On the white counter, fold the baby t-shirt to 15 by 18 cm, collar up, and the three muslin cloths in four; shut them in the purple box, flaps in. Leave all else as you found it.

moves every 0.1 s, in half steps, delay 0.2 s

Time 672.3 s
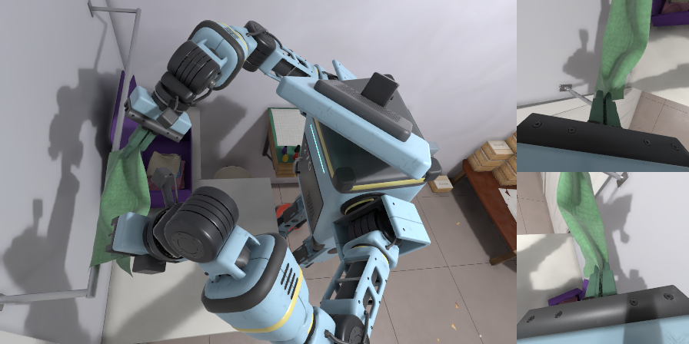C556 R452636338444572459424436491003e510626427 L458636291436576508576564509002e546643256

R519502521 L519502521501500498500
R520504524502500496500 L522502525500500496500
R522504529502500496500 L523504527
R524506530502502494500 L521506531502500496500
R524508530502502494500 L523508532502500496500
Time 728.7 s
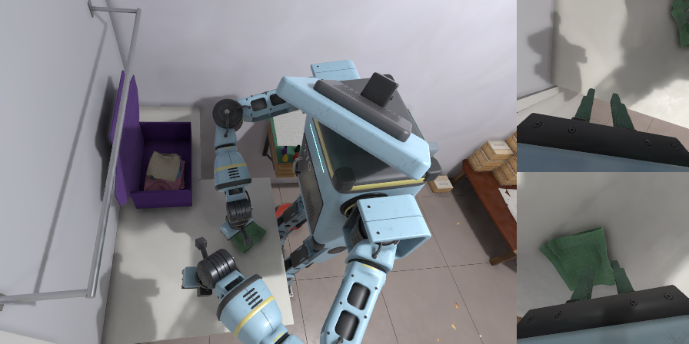C556 R513781358502600502425503434033e498692424 L484741303474596506596526511030e553680246

R519514497
R514514497
R510514498
R504514500
R502516501
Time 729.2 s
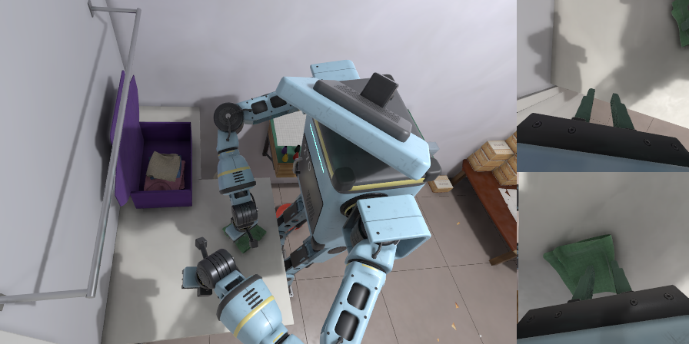C556 R518785357502600501425502434030e499694422 L484741303474596506596526511030e552680246

R500516500
R498516499
R500512500
R500508500
R500504500
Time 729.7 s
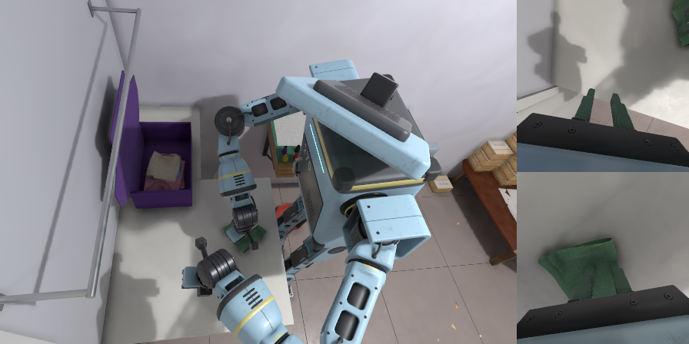C556 R518789357502600501425502434030e500696421 L484741303474596506596526511030e552680246

R500502500500500500506
R503502503
R505502504500500500506
R504502506
R504502506500500500506
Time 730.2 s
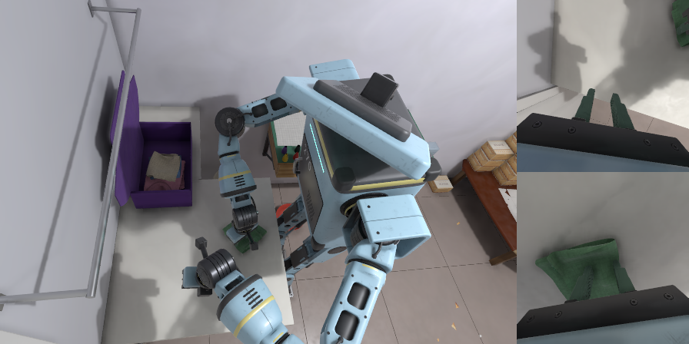C556 R519790357502600501425502434042e500697421 L484741303474596506596526511030e552680246

R507502505
R507502505500500500506
R506502507
R506502507501500498506
R506502507
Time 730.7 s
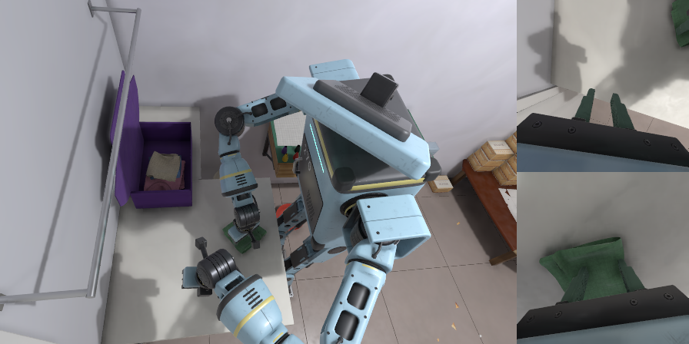C556 R520790358501600501425501434055e500697422 L484741303474596506596526511030e552680246

R507502505502500501506
R507502505
R507502505501500498506
R506502507
R507502505501500498505
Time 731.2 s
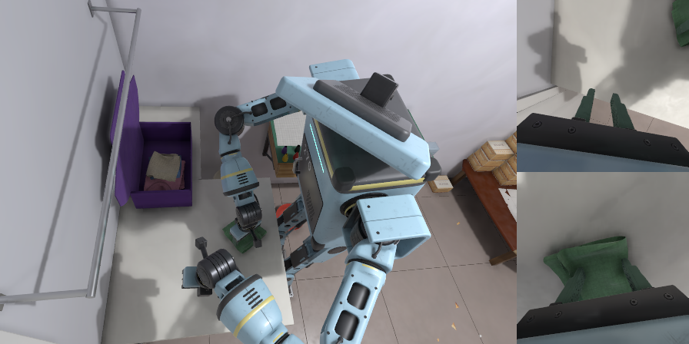C556 R521790360501600501425501434072e500697423 L484741303474596506596526511030e552680246

R507502505
R507502505500500500506
R507502505
R506502507503500499506
R506502507503500499500
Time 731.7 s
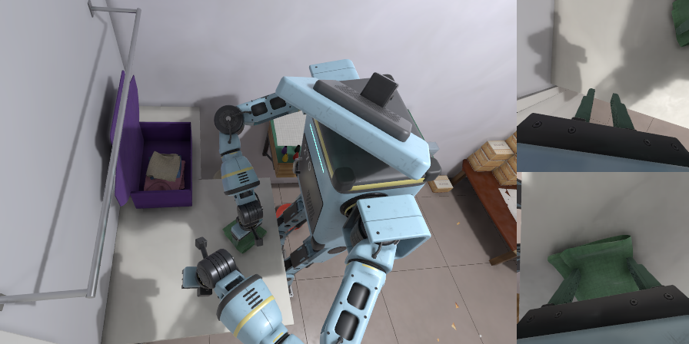C556 R523790361501600500425501434084e499697424 L484741303474596506596526511030e552680246

R505502504
R505502504
hold
R501496503
R500490500
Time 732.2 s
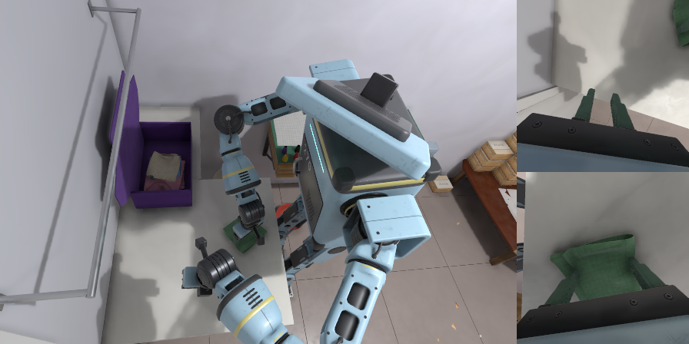C556 R524790362501600501425502434090e499697424 L484741303474596506596526511030e552680246

R500482500
R500478500
R500478500
R500480500500500500493
R498484499
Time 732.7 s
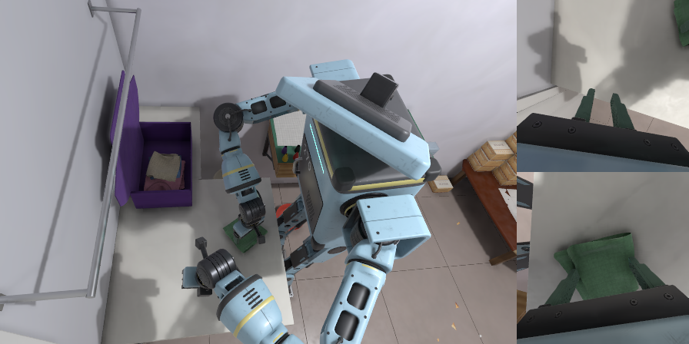C556 R524786362501600501425502434090e498694424 L484741303474596506596526511030e552680246

R494488498
R491492496501500498493
R487492494
R485492494500500500493
R482492492500500500500
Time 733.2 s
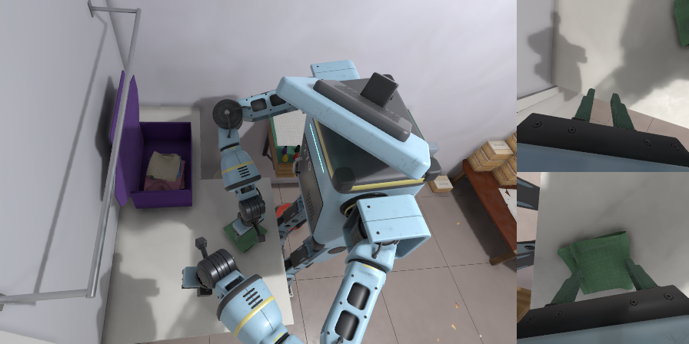C556 R523782361502600502425503434076e498692425 L484741303474596506596526511030e552680246

R479494493501500498493
R477496492
R473498491503500499493
R474498489
R483498493501500498493
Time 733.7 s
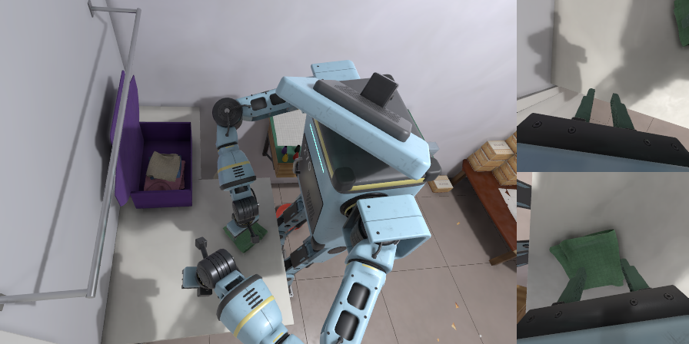C556 R517780359503600502425504434056e498691424 L484741303474596506596526511030e552680246

R494500498
R500500500500500500493
R500500500
R500502500
R498512499
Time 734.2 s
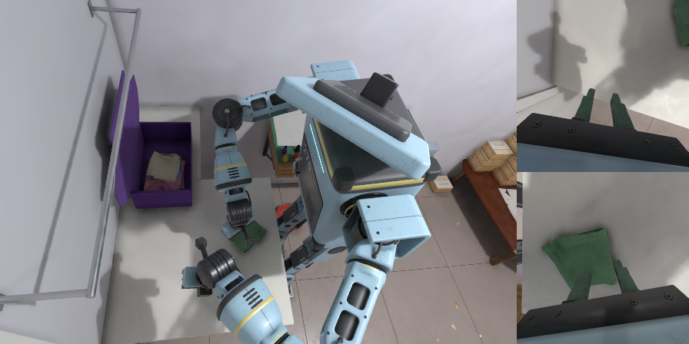C556 R514780358504600503425505434041e498691424 L484741303474596506596526511030e552680246

R498524499
R498526499
R498524499
R498520499
R503520499
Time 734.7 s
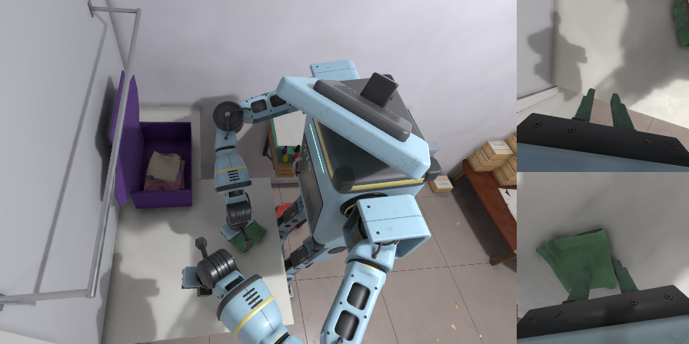C556 R514785358504600503425505434041e499694423 L484741303474596506596526511030e552680246

R500518500
R500516500
R500512500
R500508500
R500504500
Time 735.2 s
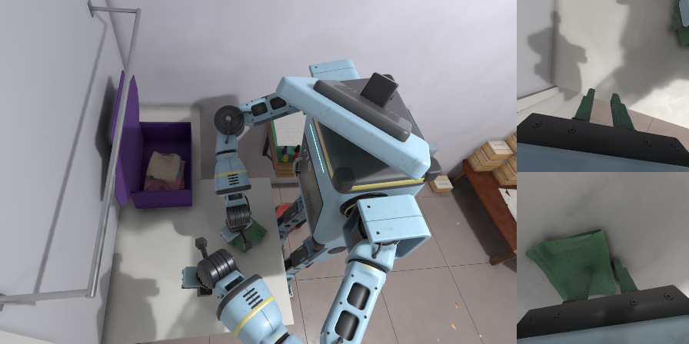C556 R514789358504600503425505434041e500697422 L484741303474596506596526511030e552680246

R500502500500500500496
R502502501
R503502503500500500496
R503502503
R503502503500500500496
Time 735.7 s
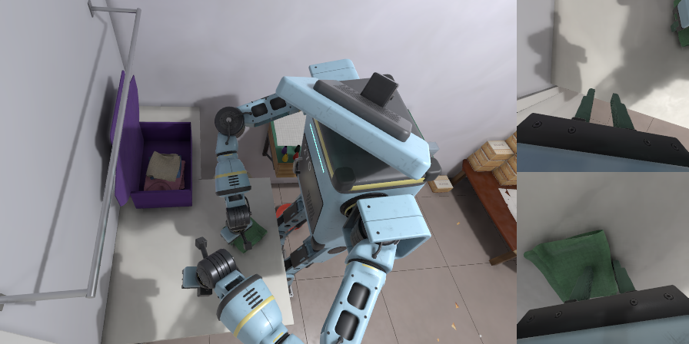C556 R514790358504600503425505434033e500697422 L484741303474596506596526511030e552680246

R503502503
R503502503501500498496
R503502503
R503502503500502500497
R503502503
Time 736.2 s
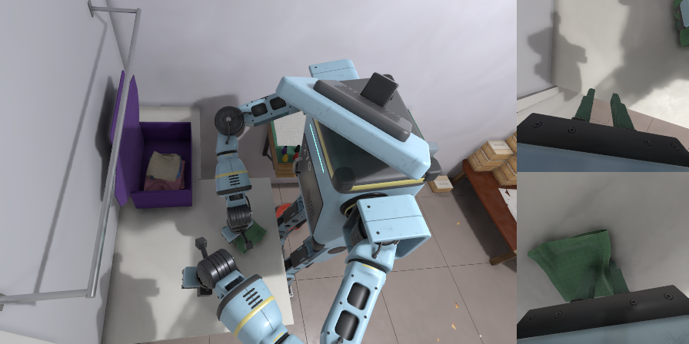C556 R515790359505600504425506434025e500697423 L484741303474596506596526511030e552680246

R503502503502500501496
R505502504
R505502504501500498496
hold
R503502503500500500496
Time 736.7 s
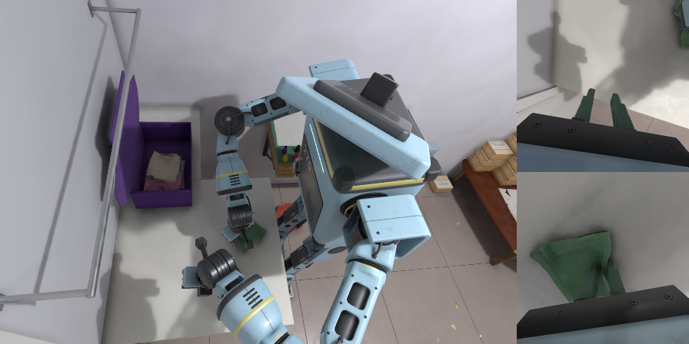C556 R516790359504600504425506434015e500697423 L484741303474596506596526511030e552680246

R505502504
R503502503501500498497
R503502503
R503502503500500500497
R502502505
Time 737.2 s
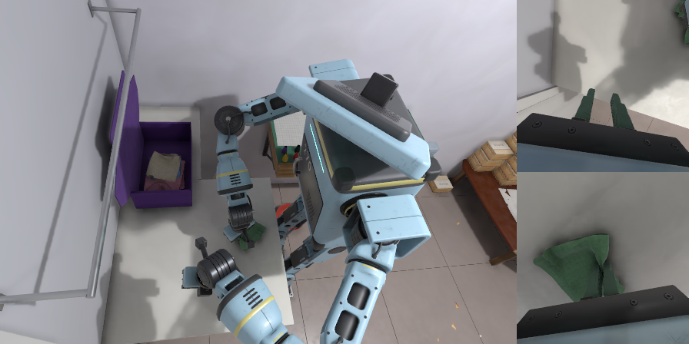C556 R517790360506600504425507434006e500697423 L484741303474596506596526511030e552680246

R502502505
R505502504503500499500
R505502504
R503502503501500498504e499494497
Re501494498
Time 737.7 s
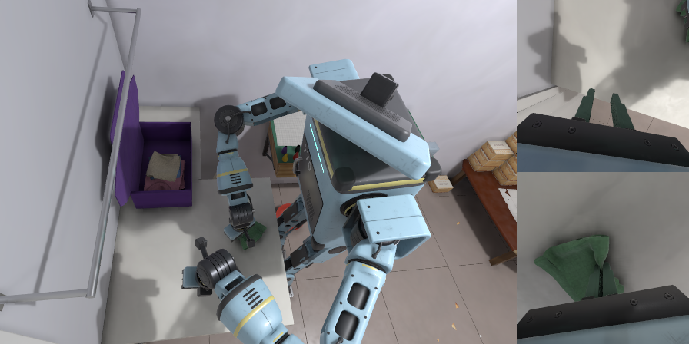C556 R517790361505600505425507434003e500697423 L484741303474596506596526511030e552680246

R500502500500500500500
R500502500
hold
hold
hold
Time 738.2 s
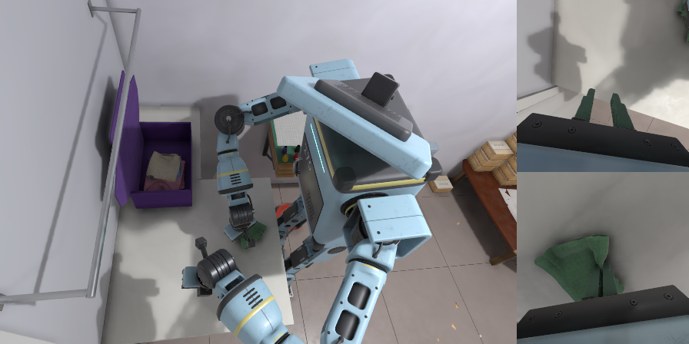C556 R518790361506600505425508434003e500696423 L484741303474596506596526511030e553679246

R502494501
R504488502
R503482503
R503480503
R505478504
R505476504
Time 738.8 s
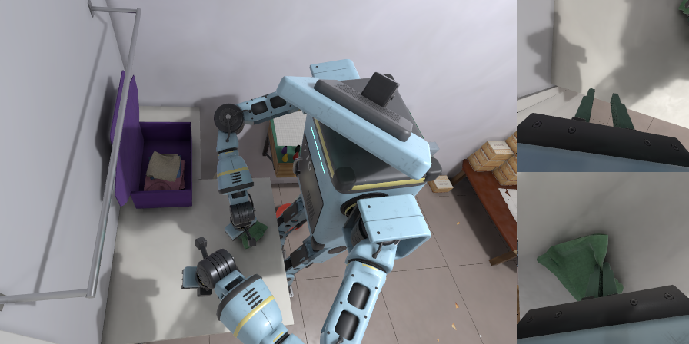C556 R518787362506600505425508434003e499694424 L484741303474596506596526511030e553679246

R507474505
R508472508
R510470511499500502500
R514468513
R516466513497500501500
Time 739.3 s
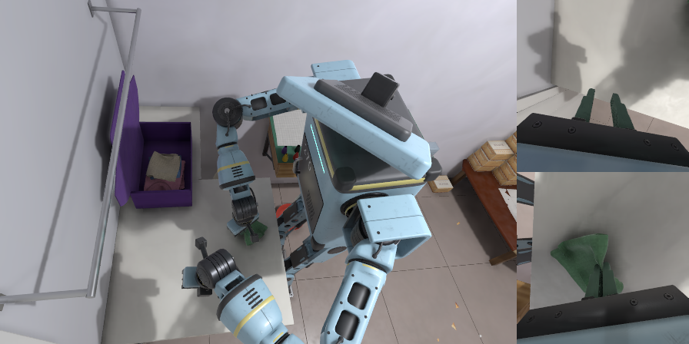C556 R520780363505600505425507434003e497689427 L484741303474596506596526511030e553679246

R515464515497500501500
R513462516497500503500
R512462518
R509462519499500502500
R504460521499500502500
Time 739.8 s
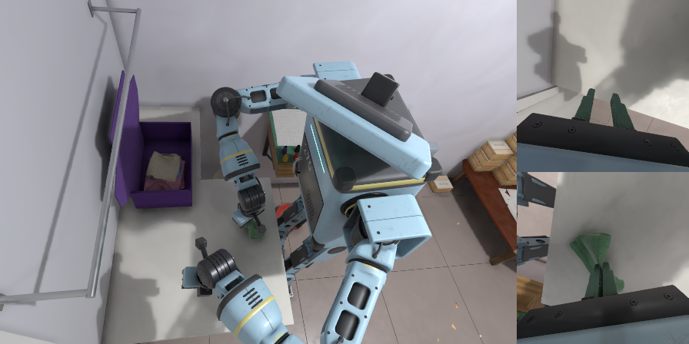C556 R524770367503600502425503434003e495683431 L484741303474596506596526511030e553679246

R497456523499496502500
R491456527501494503500
R482454531501490503500
R473452536501486503500
R470452539503482503500
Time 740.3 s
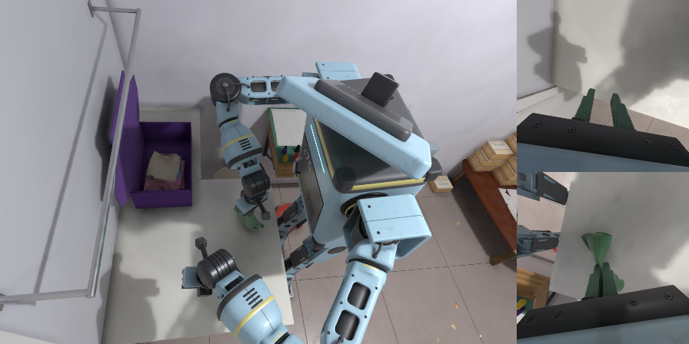C556 R523759374500600502427501432003e494674439 L484741303474596506596526511030e553679246

R467452542503480503500e503450545
R467454542503480503500
R467458542503482503500
R465460540500484504500
R465462540500484504500
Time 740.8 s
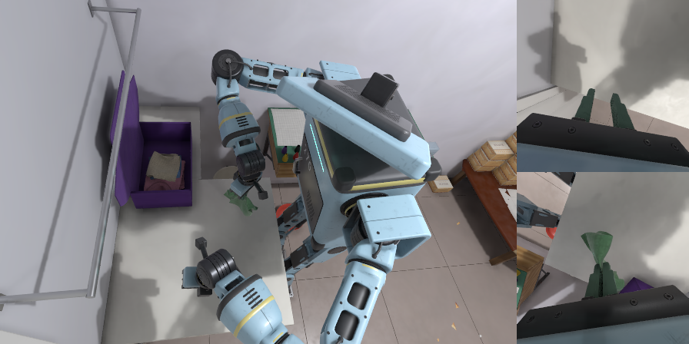C556 R515746385497600503440501420003e494662452 L484741303474596506596526511030e553680246

R463462541500484504500
R462462542501484503500
R462464542500484504500
R460464542500484504500
R458464543500486504500
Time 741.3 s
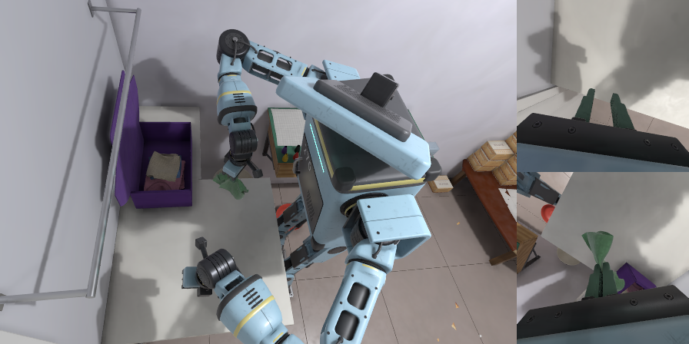C556 R505736396493600502452499412003e499655468 L484741303474596506596526511030e553680246

R458466543500486504500
R455470544500486504500
R455474544500486504500e528488547
R455478544500484504500e527490544
R454480541500484504500
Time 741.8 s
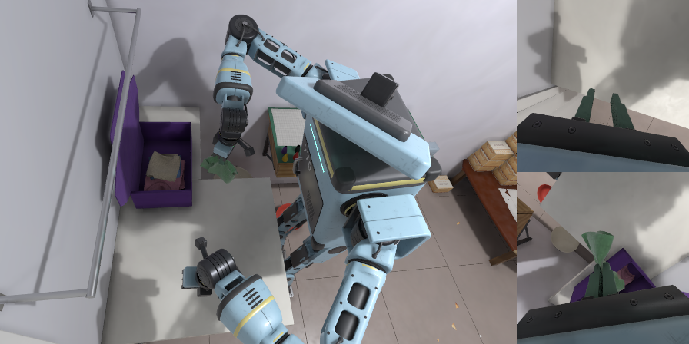C556 R493727407489599501465497406003e506652482 L484741303474596506596526511030e553680246

R454490541498486504500
R452490540498488504500
R451496542501488503500
R451500542501486503500
R446502544498486504500
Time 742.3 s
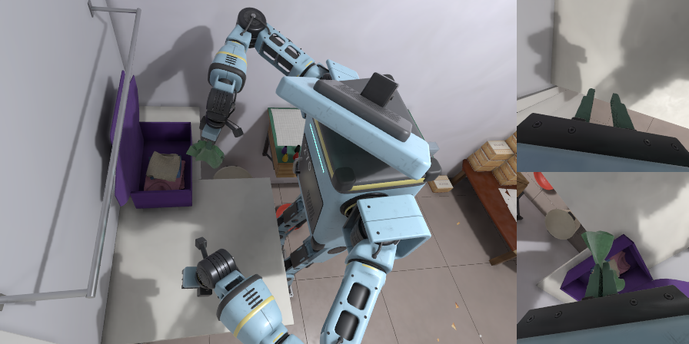C556 R481723418486599498478495403003e511653492 L484741303474596506596526511030e553680246

R443502545498488504500
R441502546499488502500
R440502544499486502500
R438502543499486502500e504504506
R440504544499488502500
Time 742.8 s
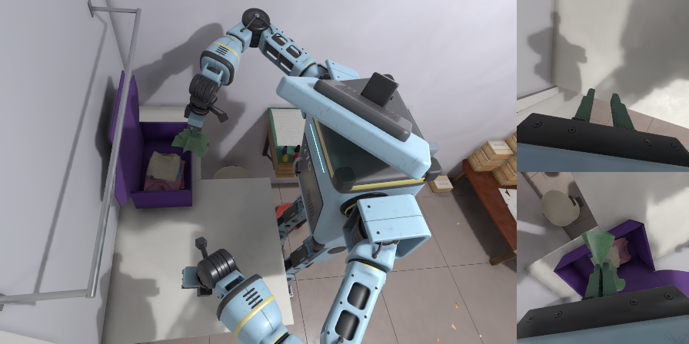C556 R466723430485599495490494401003e515657498 L484741303474596506596526511030e553680246

R443504541499488502500
R445504537499488502500
R448504534499490502500
R452504531500490500500
R458506526500490500500
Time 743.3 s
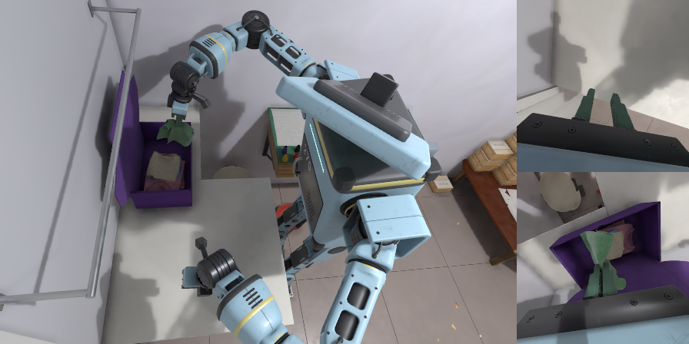C556 R450724441484598492501492400003e514659498 L484741303474596506596526511030e552680246

R463508521500492500500
R469512517500494500500
R471518516501494498500
R475526513501494498500
R478534510502494496500
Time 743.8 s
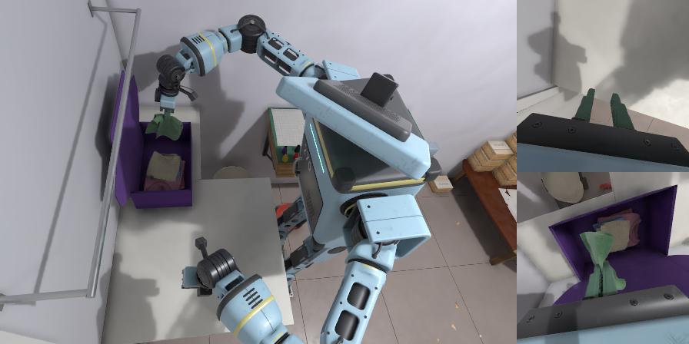C556 R440727447486599491509492401003e511662494 L484741303474596506596526511030e552680246

R483536510503496497500
R488536508503498497500
R491534505
R494532504503500499500
R497532503503500499500e490508487
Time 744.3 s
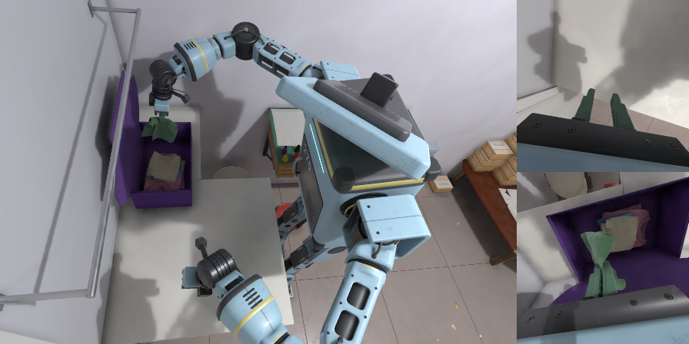C556 R435736449489599492512493401003e507667490 L484741303474596506596526511030e552680246

R497532501503500499500
R497518501
hold
hold
hold
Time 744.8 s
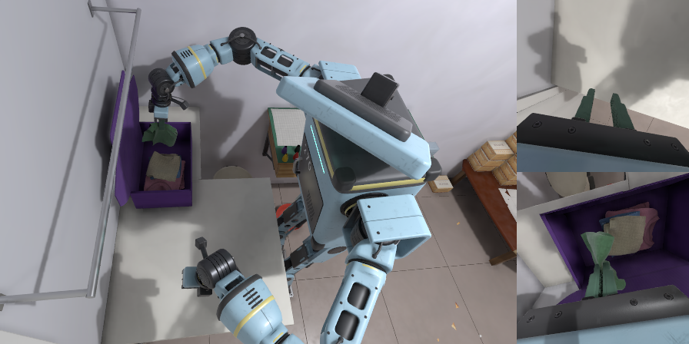C556 R434743450490599494512495401003e506669488 L484741303474596506596526511030e553680246

hold
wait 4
R502508496503500499500
R501518492503500497500
R502522490505500498500
R500518489505500498500
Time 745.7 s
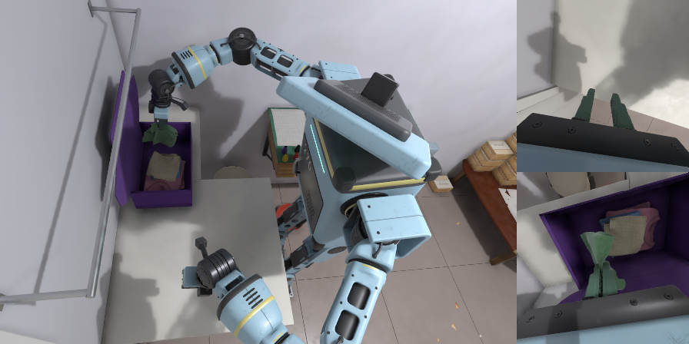C556 R434744449491599495512496401003e505669487 L484741303474596506596526511030e553680246

R501516487505500498500
R502516486505500498500
R503516484506500501500
R502516481506500501500
R502516481507500499500
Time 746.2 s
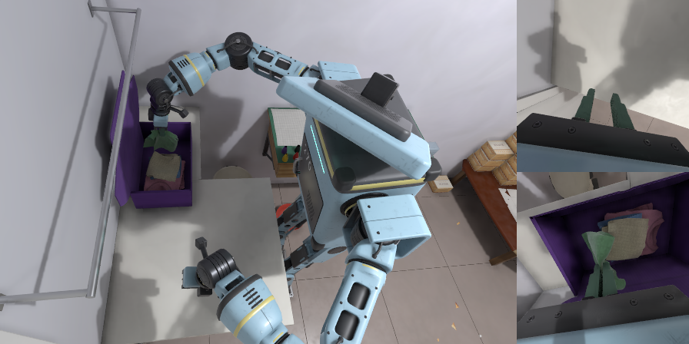C556 R435749446492600500512501401003e503671483 L484741303474596506596526511030e553680246

R502514481507500499500
R502514481506500501500
R503516482506500501500
R503516482507502499500
R502516481
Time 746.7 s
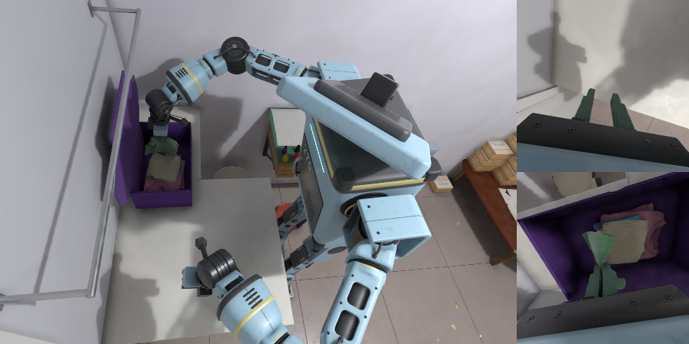C556 R435753441492600506511507401003e500672477 L484741303474596506596526511030e552680246

R502516479504500500500
R502516481506500501500
R502516481507500499500
R502516481507500499500
R502516481
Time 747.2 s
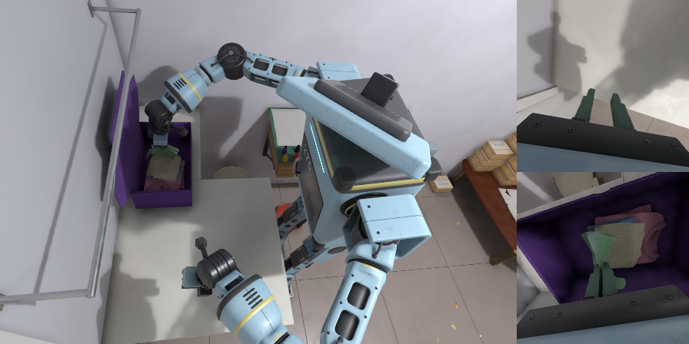C556 R436758436493599512511513401003e498675471 L484741303474596506596526511030e553680246

R503518482504500500500
R503518482504500500500
R502518481506500501500
R502518481504500500500
R503518484505500498500
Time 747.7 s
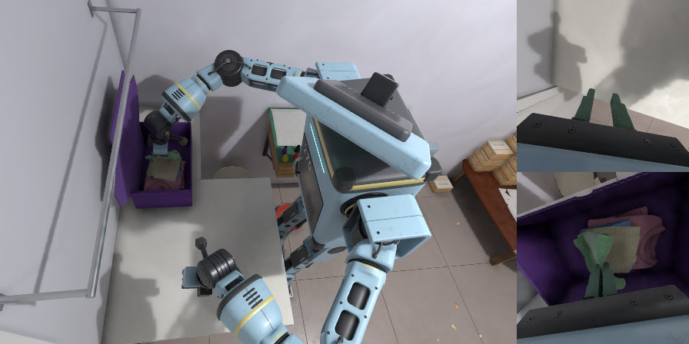C556 R437762430494598517510517402003e496677464 L484741303474596506596526511030e552680246

R503518484504500500500
R502518481504500500500
R501516483504500500500
R501516483504500500500
R503516484504500500500
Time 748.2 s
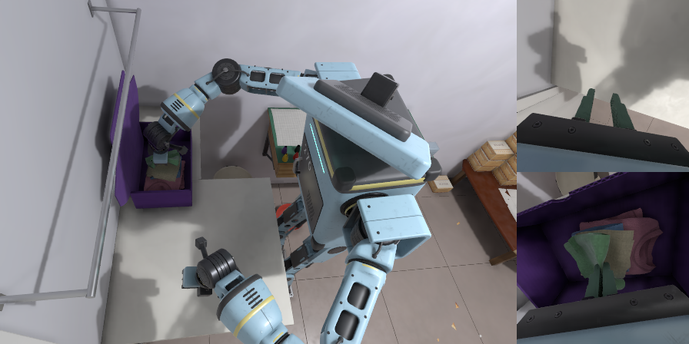C556 R437767426495598521510521403003e495681458 L484741303474596506596526511030e553680246

R503516484506500502500
R500516485506500502500
R502514486504500500500
R502510490
hold
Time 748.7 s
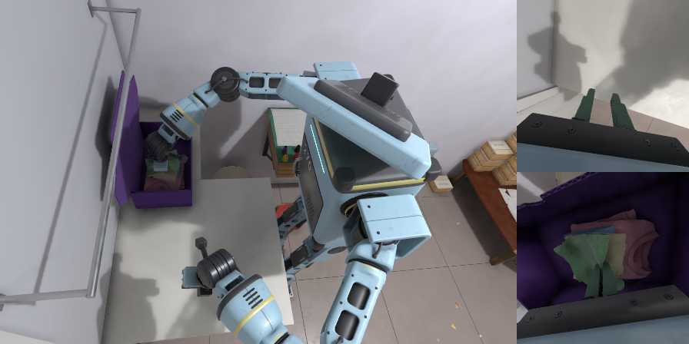C556 R438771422494597525510526404003e494684451 L484741303474596506596526511030e553680246

hold
hold
R500502500497500501500
R501504498494500499500
R501504498494500499500
R499504497494500499510
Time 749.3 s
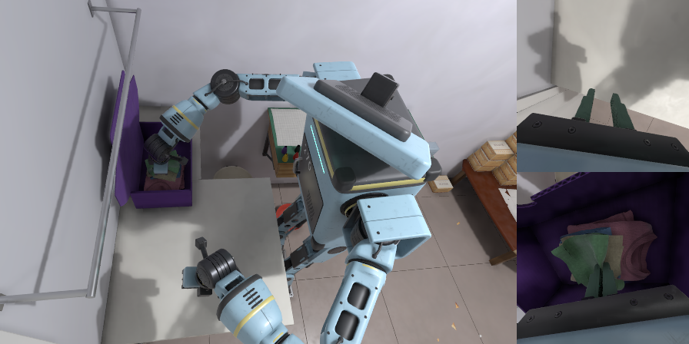C556 R438772421494597523510524403003e495685452 L484741303474596506596526511030e553680246

R500502496494500499508
R500500496494500499514
R501500494
R501500494496498498514
R501502492494498499500
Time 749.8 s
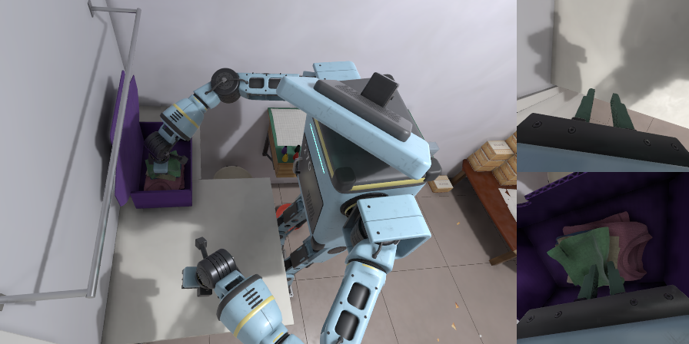C556 R438773420495598518510519402021e495685453 L484741303474596506596526511030e553680246

R500500496
R502498496496500498500
R502492496494500498500
R501488498494500499500
R500482500494500499500
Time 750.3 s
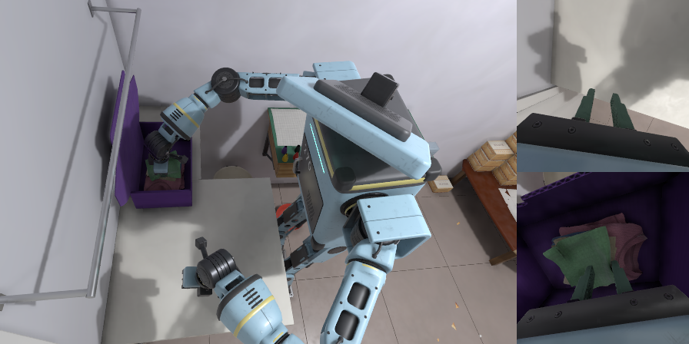C556 R438772418496599514511514402032e495685454 L484741303474596506596526511030e553680246

R502478501494500499500
R503476499494500499500
R503474499494500499500e501478513
R500474500494500499500e501478513
R502470501496500500500
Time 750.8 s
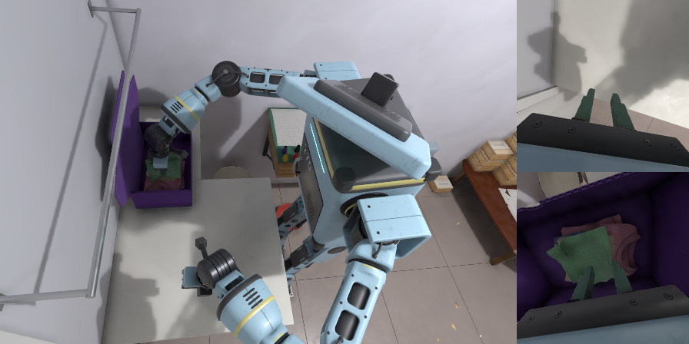C556 R439767418496600508511508401032e495681459 L484741303474596506596526511030e553679246

R505474504496500500500
R502466505495500502500
R504466506495500502500
R507464509495500502500
R506460511495500502500
